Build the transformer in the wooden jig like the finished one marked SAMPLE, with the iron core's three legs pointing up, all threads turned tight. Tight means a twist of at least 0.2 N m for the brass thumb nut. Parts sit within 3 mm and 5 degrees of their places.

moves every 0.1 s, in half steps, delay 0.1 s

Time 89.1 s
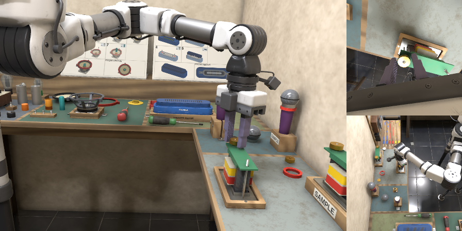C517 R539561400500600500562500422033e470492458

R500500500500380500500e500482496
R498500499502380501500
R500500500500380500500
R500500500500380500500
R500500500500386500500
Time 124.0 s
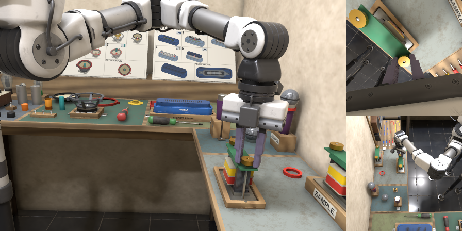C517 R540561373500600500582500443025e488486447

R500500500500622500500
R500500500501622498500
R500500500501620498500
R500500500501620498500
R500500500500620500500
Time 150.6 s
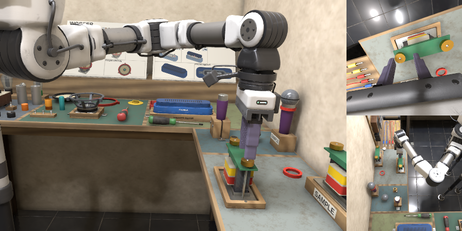C517 R540556376500600500496500600041e487503451

R499498518499390502500
R499498518500390500500
R500498516500390500500
R500498516498390499500
R501498519498390499500
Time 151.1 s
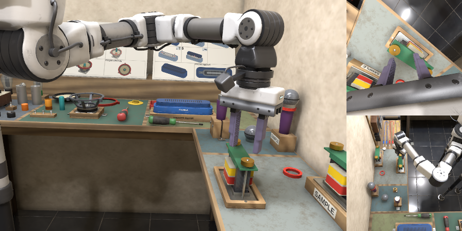C517 R540555380500600500416500554041e483498453

R499498518500390500500
R500498516500390500500
R500498516500390500500
R499498518498390499500
R499498518498390499500
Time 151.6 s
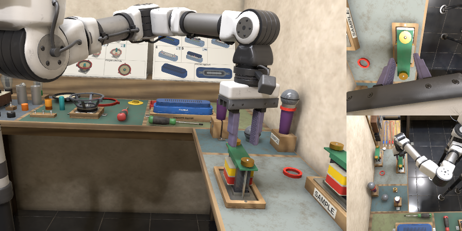C517 R540555385501600500407501462041e480493454

R499498518500390500500
R500498516499390502500
R500498516499390502500
R502498517500392500500
R499498518500392500500
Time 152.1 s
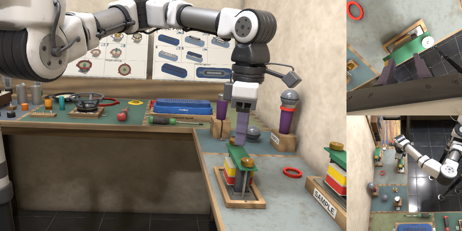C517 R539555389500600500478500403041e476487454

R499498518500390500500e485480498
R499498518500390500500e488504505
R500498516500390500500e490506506
R500498516500390500500e486490504
R499498518500390500500e490502506
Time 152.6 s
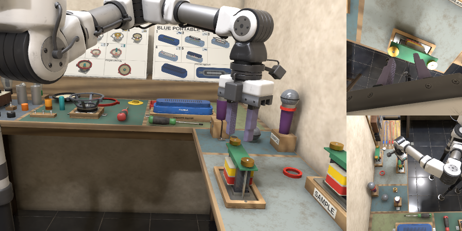C517 R539554393500600501566500425041e473484454

R499498518500390500500e489508507
R499500518500390500500e489496503
R500500516500392500500
R500506516500396500500
R501518514500406500500
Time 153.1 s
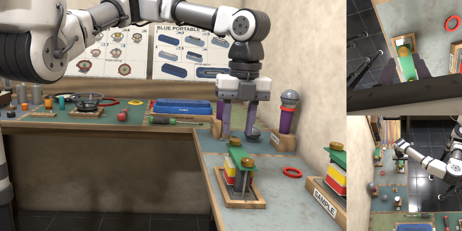C517 R539554398500600501599500511041e470482455

R499534509499438502500
R500540504499470502500
R499530502
R500512500
hold
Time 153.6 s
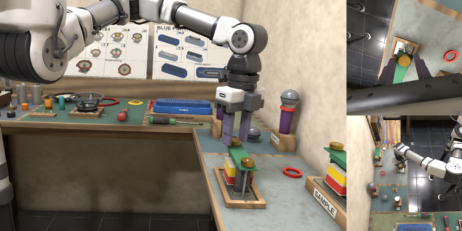C517 R539561400499600500583501555041e470481455

hold
hold
R500500500500498500500
R500500500500496500460
hold
hold
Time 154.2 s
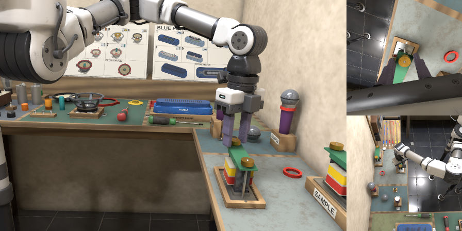C517 R539561400499600500583501556041e470481455

hold
hold
hold
R500500500500508500500
R500500500500546500500
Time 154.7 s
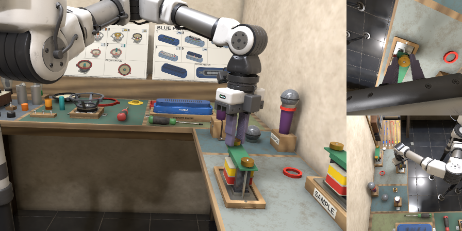C517 R539561400499600500583501556025e470481455

R500500500500588500500
R500500500500612500500
R500500500498618499500e501534510
R500500500498620499500
R498500499498620499500
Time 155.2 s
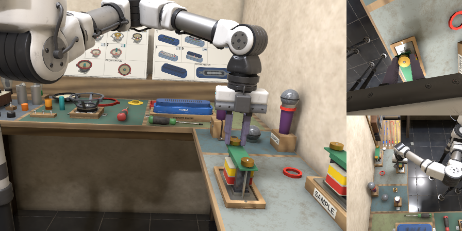C517 R539561400499600500598501479025e470486456

R498500499500618500500
R498500499500618500500
R498500499498620499500
R498500499498620499500e501532505
R498500499499620502500
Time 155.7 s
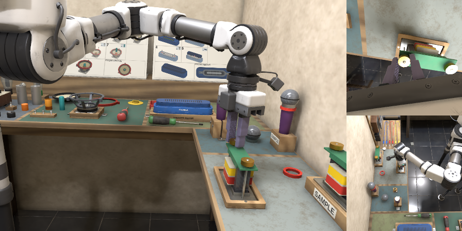C517 R539561400500600501533501406025e470492458

R498500499499620502500
R498500499499620502500
R500500500498620499500
R501500498498618499500
R501500498498618499500
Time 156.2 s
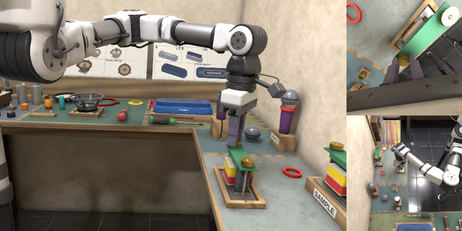C517 R539561400499600500436500423024e470498459

R501500498500620500500
R500500500500622500500
R498500499500622500500e501524503
R498500499499622502500
R498500499499622502500
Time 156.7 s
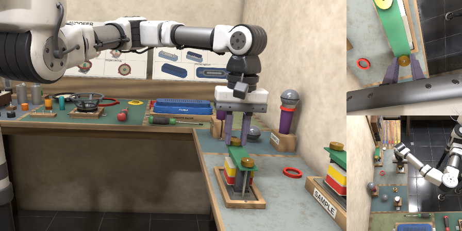C517 R540561400500600500401500514026e470502460

R498500499500616500500
R497502501500576500500
hold
hold
R499500502502504501500
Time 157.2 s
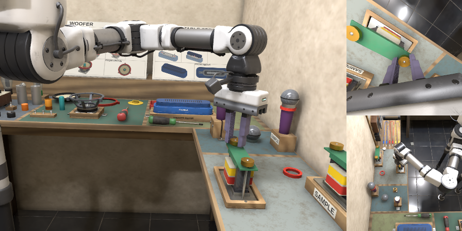C517 R539561400500600500428500570024e471505460

hold
hold
R499502502500542500500
R499502502500584500500
R500500500500606500500
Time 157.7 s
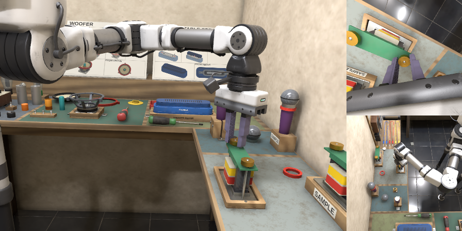C517 R539561400500600500442500581025e471505460

R500500500500608500500
R500500500500606500500
R500500500500600500500
R500500500500568500500
R500500500500530500500
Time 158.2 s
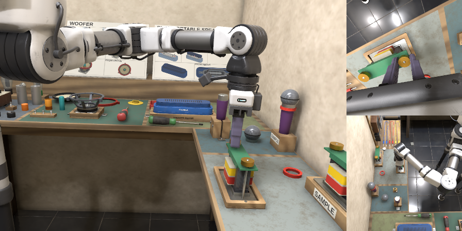C517 R539561400499600500526500597025e471507460

hold
hold
R500500500500500500520
hold
hold
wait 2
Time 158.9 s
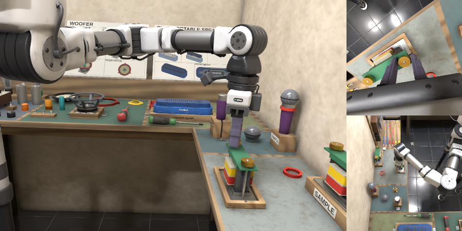C517 R539561400499600500531500595038e471507460

hold
R500496500
R498474499
R497448498e502478497
R488424497e493468500
R475414495e488462500
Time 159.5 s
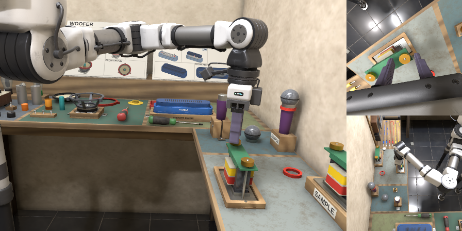C517 R539556400499600500531500595045e471504460

R459414490
R451426488
R453440489
R464456491
R480476495
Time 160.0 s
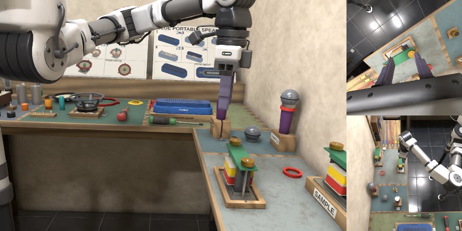C517 R530537398500600500531500595045e466495460

R494492499
hold
hold
hold
hold
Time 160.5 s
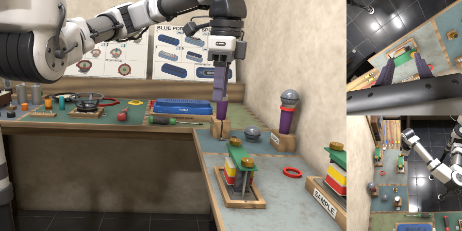C517 R527534397499600500531500595045e465494460

hold
hold
hold
hold
hold
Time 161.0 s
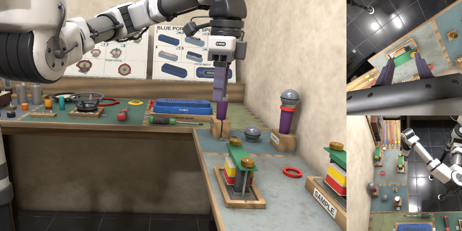C517 R527534397499600500531500595045e465494460

hold
hold
hold
hold
hold
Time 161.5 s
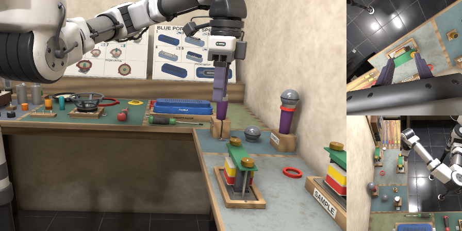C517 R527534397499600500531500595045e465494460

done
